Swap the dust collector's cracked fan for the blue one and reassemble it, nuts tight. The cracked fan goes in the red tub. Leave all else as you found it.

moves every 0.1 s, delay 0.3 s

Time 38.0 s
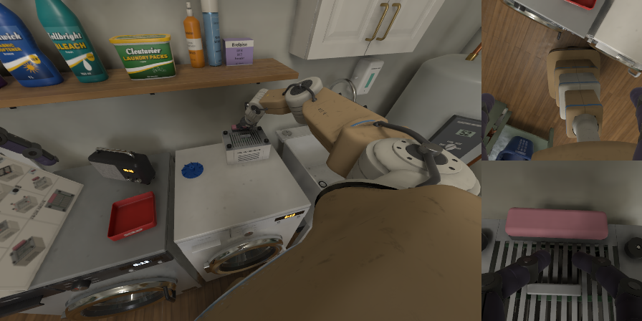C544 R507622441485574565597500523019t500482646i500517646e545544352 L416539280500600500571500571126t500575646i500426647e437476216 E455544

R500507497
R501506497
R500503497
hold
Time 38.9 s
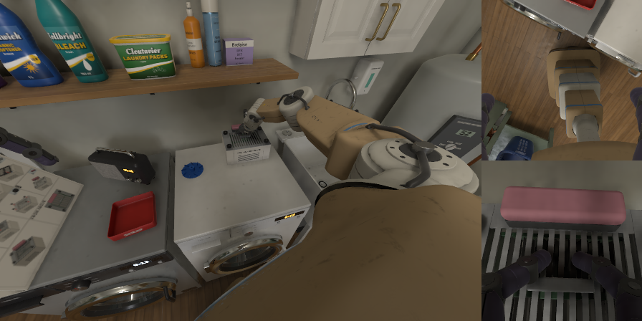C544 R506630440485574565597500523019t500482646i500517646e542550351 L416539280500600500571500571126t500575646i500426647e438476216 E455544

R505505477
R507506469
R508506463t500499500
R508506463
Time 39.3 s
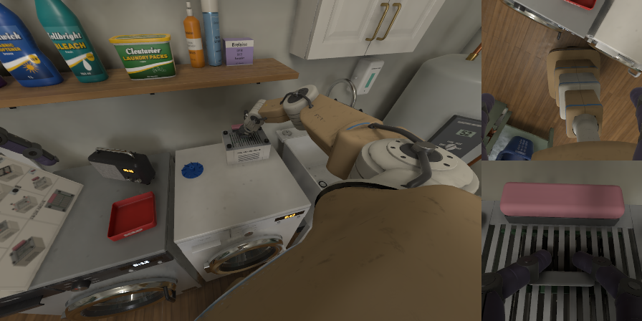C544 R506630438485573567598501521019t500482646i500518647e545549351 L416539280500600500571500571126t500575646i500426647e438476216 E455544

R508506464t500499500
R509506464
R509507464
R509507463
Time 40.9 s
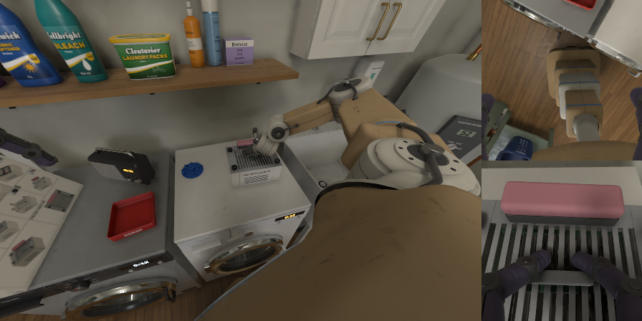C544 R515630398485573567598501521019t500481646i500517646e572543348 L416539279500600500571500571126t500575646i500426647e438476215 E455544

R509507463
R509507465
R508507468
R507507476
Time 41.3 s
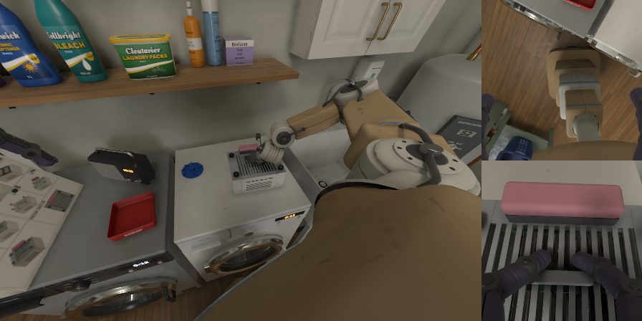C544 R517630388485573567598501521020t500481646i500518646e576543347 L416539279500600500571500571126t500575646i500426647e438476215 E455544

hold
hold
hold
R503505489
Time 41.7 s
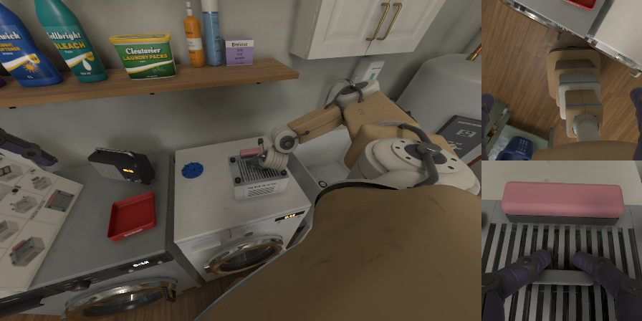C544 R519630381485573567598501521020t500481646i500518647e576544347 L416539279500600500571500571126t500575646i500426647e438476215 E455544

R502502494
R500499498
R499496501t500501500
R499490501
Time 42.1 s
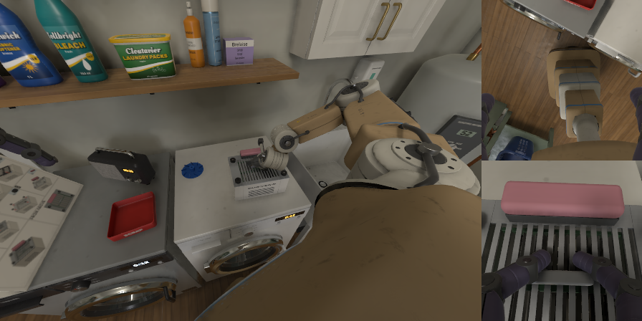C544 R519630381485573566598501521020t500481646i500518647e576544347 L416539279500600500571500571126t500575646i500426647e438476215 E455544

R499484500
R499483500i500499500
R499485500
R500490499
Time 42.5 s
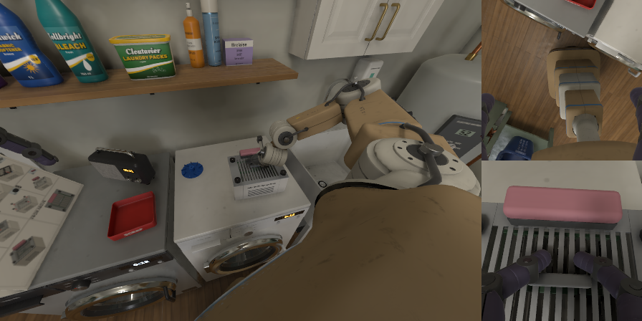C544 R518627383485574565598500522021t500482646i500519647e575543348 L416539280500600500571500571126t500575646i500426647e437476216 E455544

hold
hold
hold
hold
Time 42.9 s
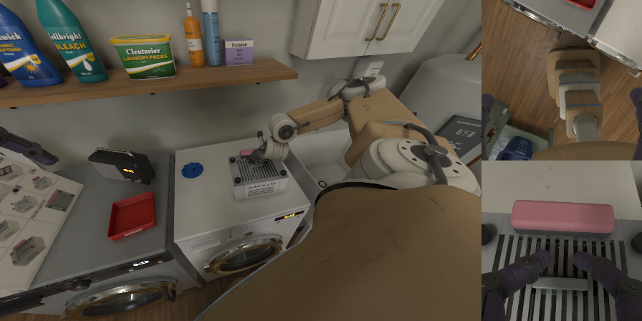C544 R518623383485574565598500522020t500482646i500518647e576541347 L416539280500600500571500571126t500575646i500426647e437477217 E455544

hold
R499498499
hold
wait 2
R500496498
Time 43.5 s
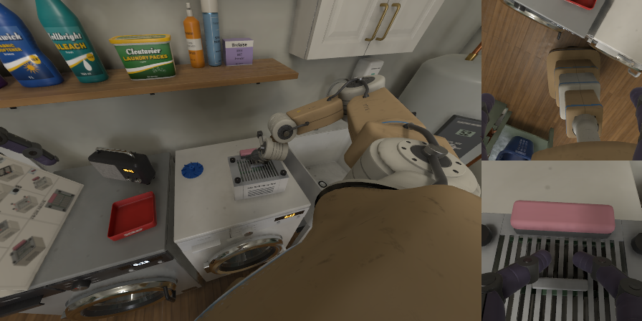C544 R518623383485574565598500522020t500482646i500518647e576541348 L416539280500600500571500571126t500575646i500426647e437477217 E455544

R500493498498500500500
R499490499487500497500
R499487501475500493500
R499485502465500491500
R499486500460500491500
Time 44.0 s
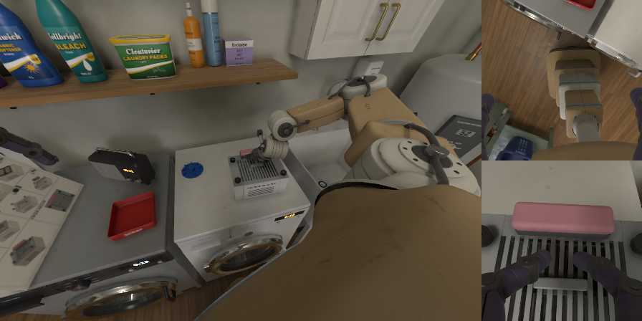C544 R518622383485577562598500522020t500482646i500518647e576541348 L416539280500600500571500571126t500575646i500426647e437477217 E455544

R497489499466501493500e457485510
R497492499475501495500e456486508
R498495499486500497500e470490504
R500497498
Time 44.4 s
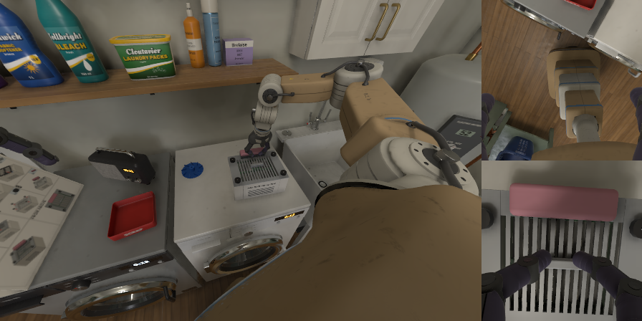C544 R518618383496598518597500522020t500482646i500518647e569534350 L416539280500600500571500571126t500575646i500426647e437477217 E455544

hold
hold
B500500501
B500500508
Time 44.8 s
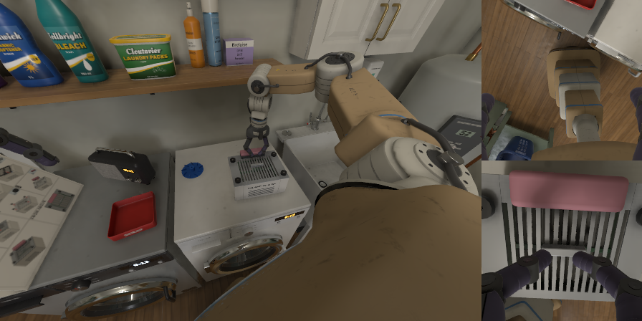C544 R518617382500600500598500522020t500482646i500518647e558530351 L416539280500600500571500571126t500575646i500426647e438476216 E455544

B499500522
B499500537
Rt500499500 B499500551
B499500561
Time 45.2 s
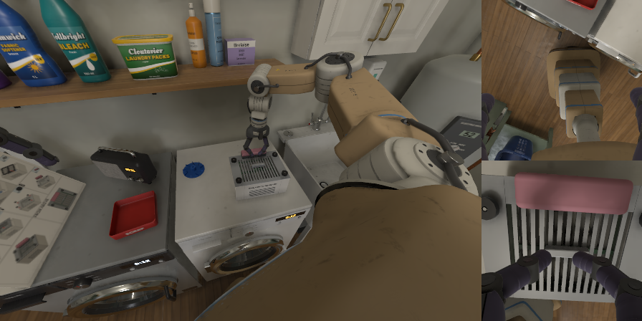C544 R518617382500600500598500522020t500482646i500518647e559530351 L416539280500600500571500571126t500575646i500426647e437477217 E455544

R500498498 B499500568
B499500571
B499501570
B499501565
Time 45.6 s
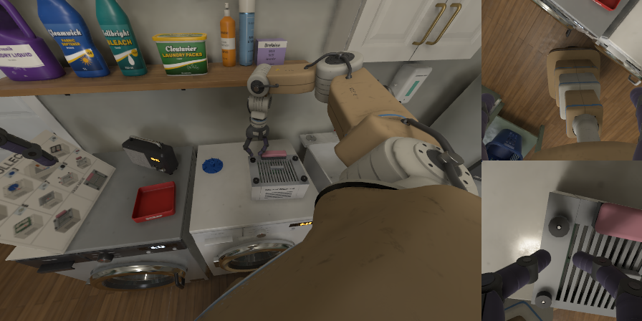C544 R517617382500600500598500522020t500481646i500518647e561530350 L416539280500600500571500571126t500575646i500426647e437476218 E455544

B499500555
B499500543
B499500527
B500500511
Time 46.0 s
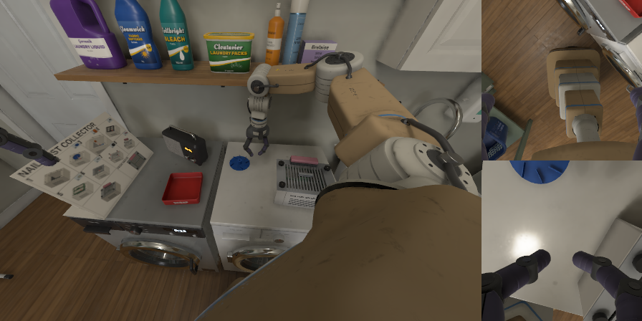C544 R518617382500600500598500522020t500481646i500518647e561530350 L416539280500600500571500571126t500575646i500426647e437476218 E455544

hold
hold
hold
hold
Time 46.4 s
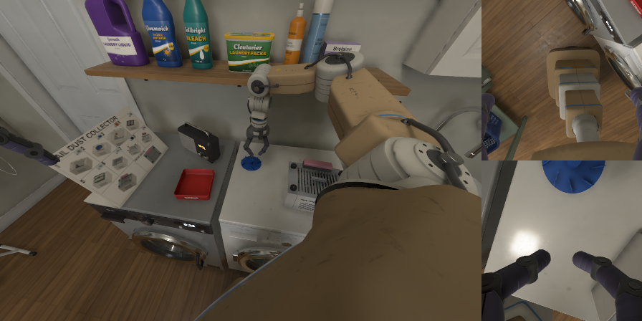C544 R518617383500600500598500522021t500481646i500518647e558530352 L416539280500600500571500571126t500575646i500426647e437476217 E455544

R500506506506497502500t500495500i500506500
R501515516512495504500t500491500i500509500
R501526526514494505500t500492500
R501534533514494504500
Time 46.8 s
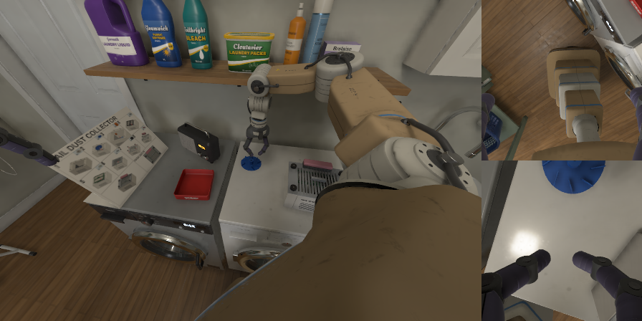C544 R518617383500600501597500522021t500481646i500518647e558530352 L416539280500600500571500571126t500575646i500426647e437476216 E455544

R501538538513495503500
R500536538511496503500
R500529533509497503500
R501519525506498502500
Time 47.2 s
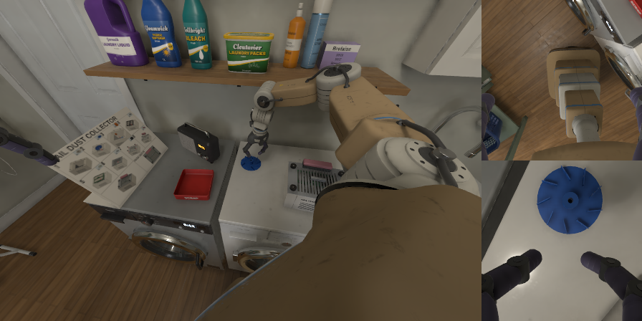C544 R518630396493598519595500531038t500472646i500527647e561536352 L416539280500600500571500571126t500575646i500426647e437477217 E455544

R501508513
hold
hold
hold
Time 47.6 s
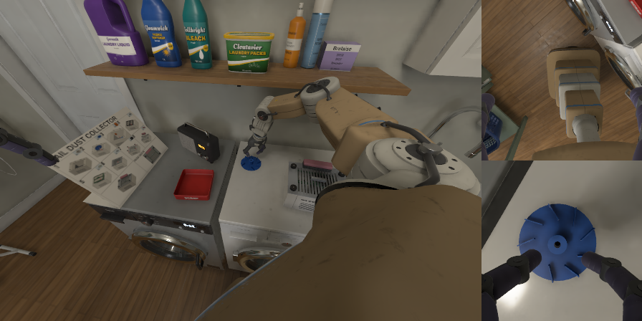C544 R518641409490596528594500534038t500472646i500527647e555544352 L416539280500600500571500571126t500575646i500426647e437476216 E455544

R500498499501500500500
hold
R499503498
R497510497
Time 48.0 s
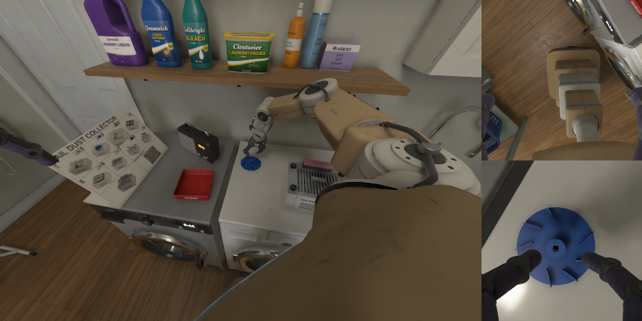C544 R518641410490595529594500534038t500472646i500527647e554545352 L416539280500600500571500571126t500575646i500426647e437476216 E455544

R496516497
R496518498
R497517498
R498512498
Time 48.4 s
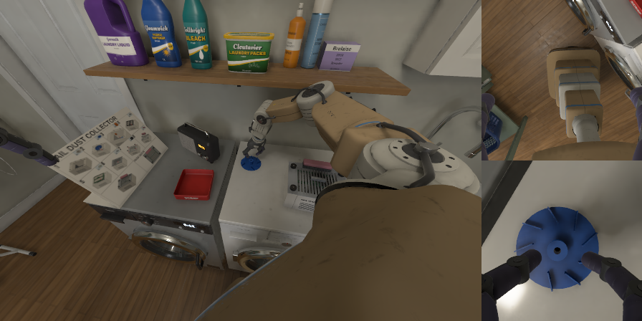C544 R517645410490595529594500534038t500472646i500527647e553547352 L416539280500600500571500571126t500575646i500426647e437476216 E455544

R500509499
R500509499
R500507499
hold
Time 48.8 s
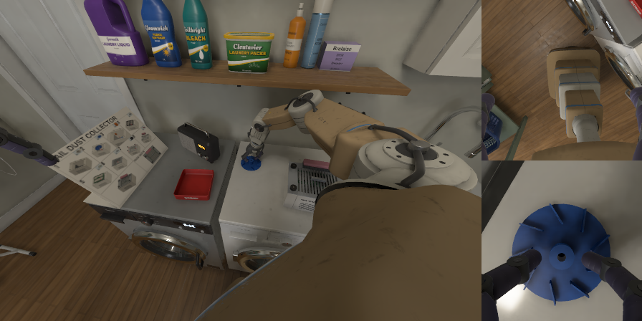C544 R516652410490595529594500534038t500472646i500527647e549552351 L416539280500600500571500571126t500575646i500426647e437476216 E455544

hold
hold
hold
hold
R500497498
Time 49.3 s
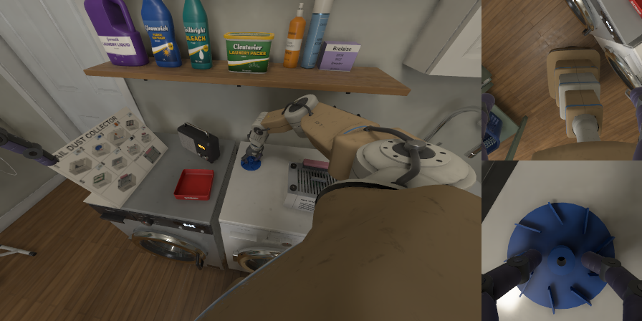C544 R516655410490595529594500534038t500473646i500527647e547555351 L416539280500600500571500571126t500575646i500426647e437476216 E455544

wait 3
Rt500505500i500495500
hold
Rt500505500i500495500
Rt500505500i500495500
Rt500505500i500495500
Rt500505500i500495500
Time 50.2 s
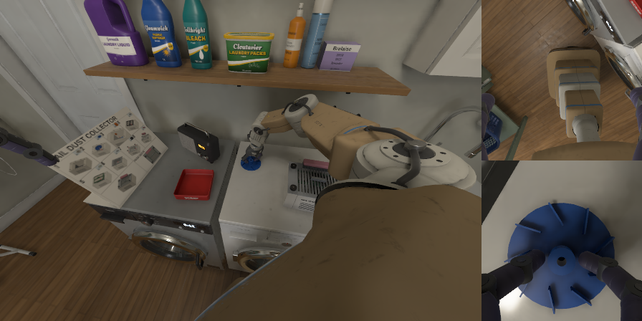C544 R515655410490595529594500534030t500477646i500523647e547555351 L416539280500600500571500571126t500575646i500426647e437476216 E455544

Rt500502500i500494500
Rt500504498i500493497
Rt500509496i500486494
Rt500514494i500481491
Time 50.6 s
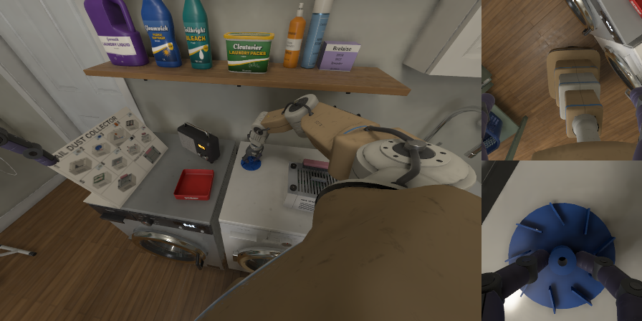C544 R515655410490595529594500534022t500481646i500520647e547555351 L416539280500600500571500571126t500575646i500426647e437476216 E455544

Ri500482493
hold
hold
R500492498
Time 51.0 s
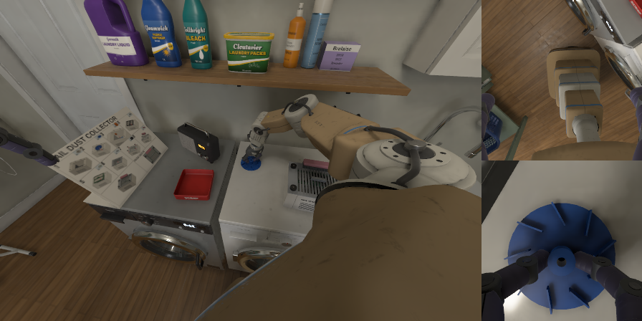C544 R515655410490595529594500534019t500482646i500517646e547555351 L416539280500600500571500571126t500575646i500426647e437476216 E455544

R500486495
R496482481
R491481466
R487485455
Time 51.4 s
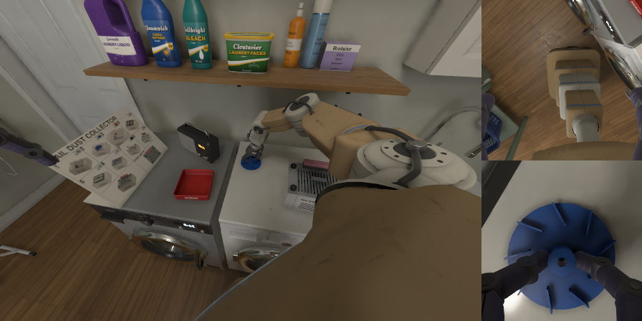C544 R515653410490595529594500534019t500482645i500517646e547554351 L416539280500600500571500571126t500575646i500426647e437476216 E455544

R485489448
R484493445
R484496446e497496501
R485498446
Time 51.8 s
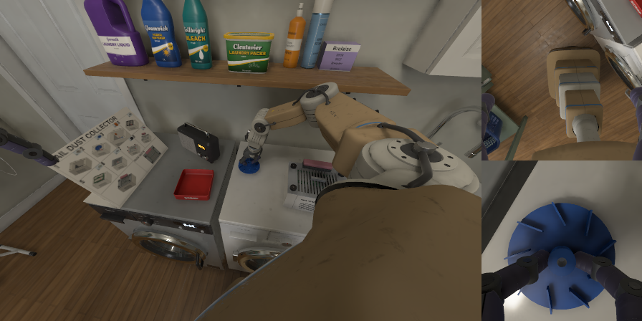C544 R511647395490595530594500534019t500482645i500517646e555547352 L416539280500600500571500571126t500575646i500426647e437476216 E455544

R484499446
R485501445
R484502446
R484504446
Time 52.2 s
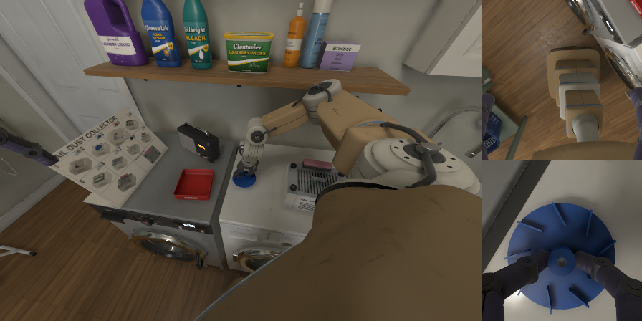C544 R505646373489595530594500534019t500482645i500517646e556545352 L416539280500600500571500571126t500575646i500426647e437477217 E455544

R485507448
R488510454
R491512465
R495512481
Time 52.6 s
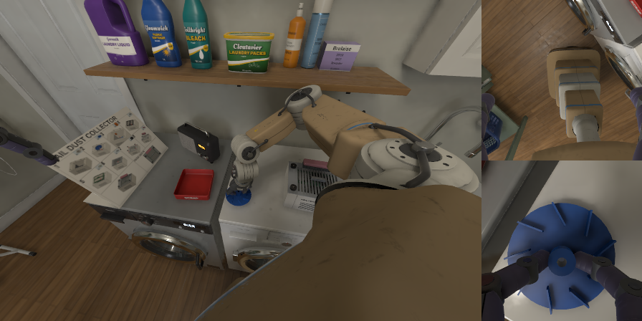C544 R498648350489595530594500534019t500482645i500517646e546549352 L416539280500600500571500571126t500575646i500426647e437477217 E455544

R499511493
R501506498
R500501499
hold
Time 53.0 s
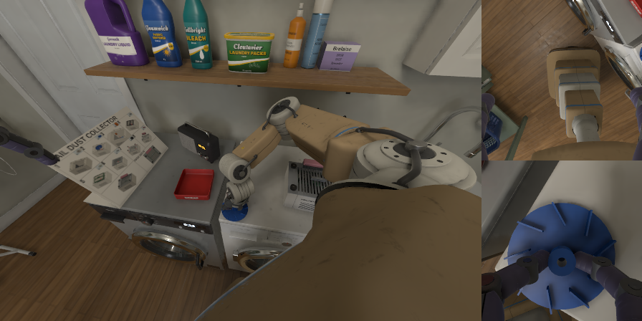C544 R495653339490595530594500534019t500482645i500517646e534556349 L416539280500600500571500571126t500575646i500426647e438477217 E455544

hold
Rt500510497i500486495
Rt500503499i500495499
Rt500499500i500501500
Rt500497500i500503500
Rt500495500i500505500
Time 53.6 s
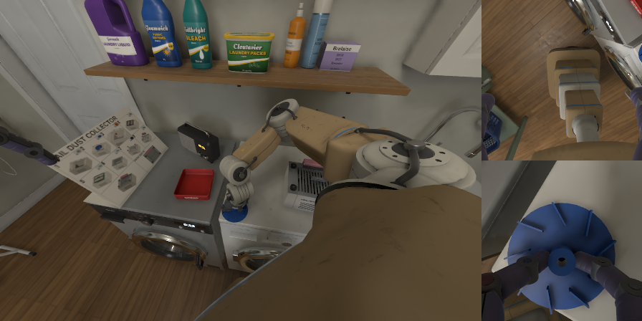C544 R495655339490595529594500534019t500482645i500517646e534557349 L416539280500600500571500571126t500575646i500426647e438477217 E455544

Rt500492500i500508500
Rt500494500
hold
hold
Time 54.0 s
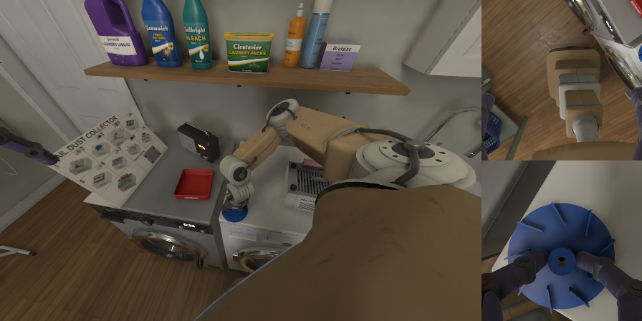C544 R495655339490595529594500534025t500479646i500520646e534557349 L416539280500600500571500571126t500575646i500426647e438477217 E455544

hold
R500497498
R500492498e497493501
R500485499
R500481499
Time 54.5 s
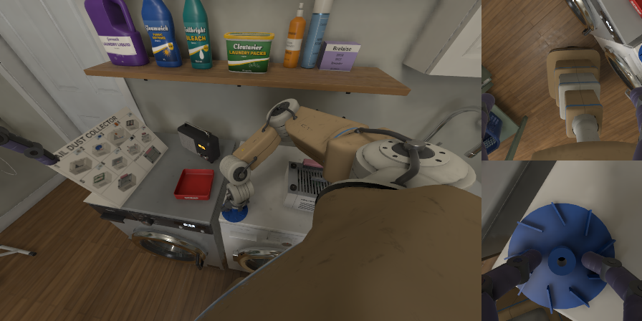C544 R495655339489595529594500534038t500473646i500527647e534557349 L416539280500600500571500571126t500575646i500426647e438477217 E455544

R500478499499500500500
R500469499496500499500
R499457500493500497500
R499448501489500495500e509454505
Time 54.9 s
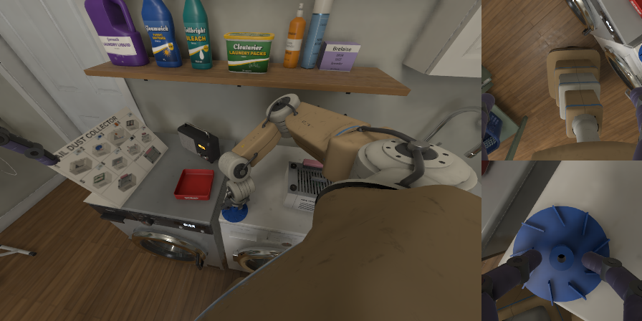C544 R495650339489595529594500534038t500473646i500527647e533553350 L416539280500600500571500571126t500575646i500426647e438477217 E455544

R499446501485500494500e512450502
R499456501484500494500e511462499
R499470500485500494500e506476498
R499484499490500496500e500487498
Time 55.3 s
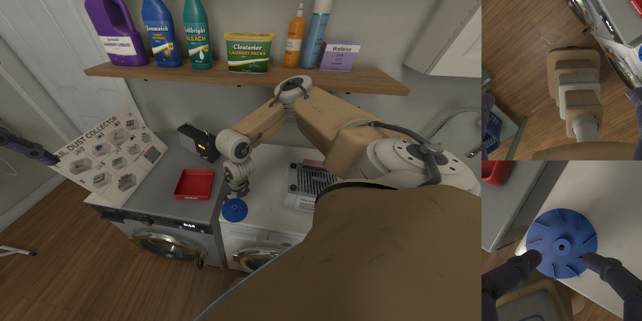C544 R495634339492598520594500534038t500473646i500527647e537540352 L416540280500600500571500571126t500575646i500426647e438477217 E455544

R499494499
hold
R500498498
R500498498
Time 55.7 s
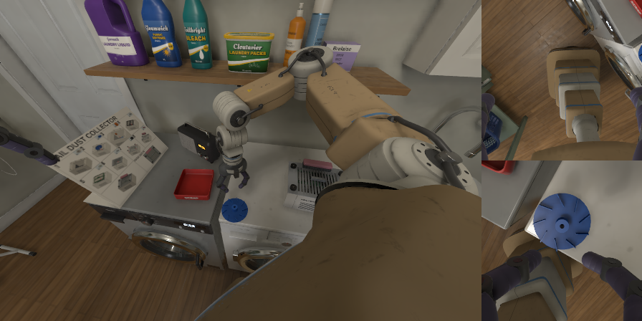C544 R494620339499600500594500534038t500473646i500527647e541528351 L416539280500600500571500571126t500575646i500426647e438477217 E455544

B500499492
B499498478
B498497463
B497496449
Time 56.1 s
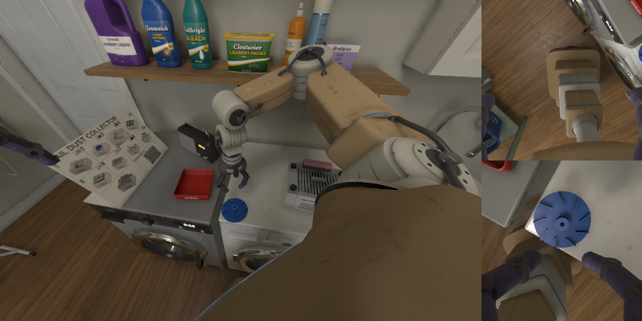C544 R494620339500600500594500534038t500473646i500527647e540527352 L416539280500600500571500571126t500575646i500426647e438477217 E455544

B496495439
B495494431
B496494429
B496494433
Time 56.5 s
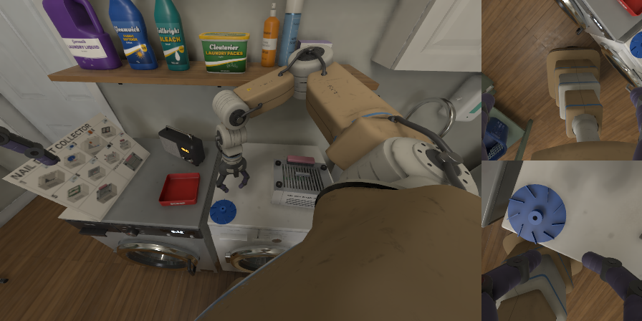C544 R495620339500600500594500534038t500473646i500527647e538527352 L416539280500600500571500571126t500575646i500426647e438477215 E455544

B496494436
B497495447
B498497460
B498498475
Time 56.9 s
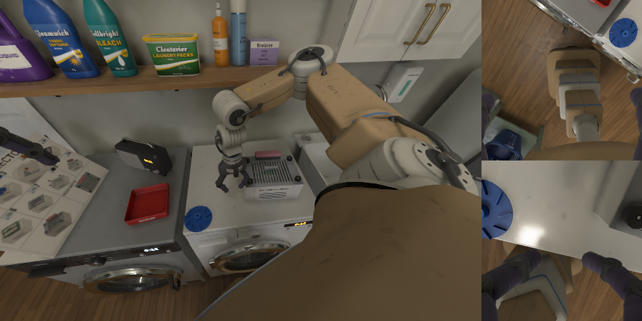C544 R494620339500600500594500534038t500473646i500527647e537527352 L416539280500600500571500571126t500575646i500426647e437477215 E455544

hold
hold
hold
hold
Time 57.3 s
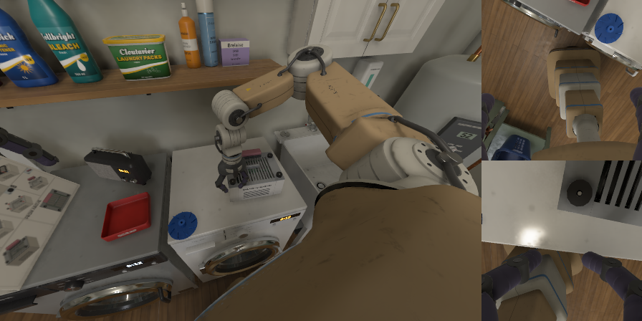C544 R494620339500600500594500534038t500473646i500527647e540527351 L416539280500600500571500571126t500575646i500426647e437477216 E455544

hold
hold
hold
hold
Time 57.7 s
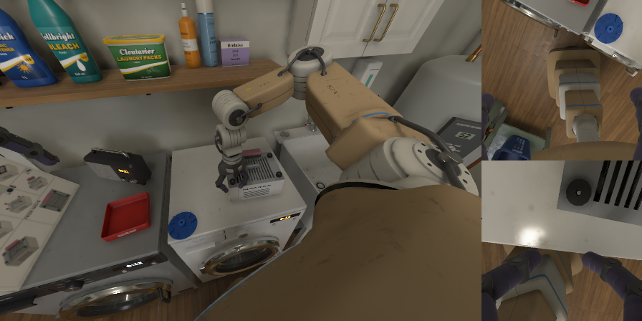C544 R494620339500600500594500534038t500473646i500527647e541527351 L416539280500600500571500571126t500575646i500426647e438477217 E455544

R503498508500510500500t500494500i500506500
R506497519500522500500
R510495531500534500500
R514494543500543500500
R516493549501547500500
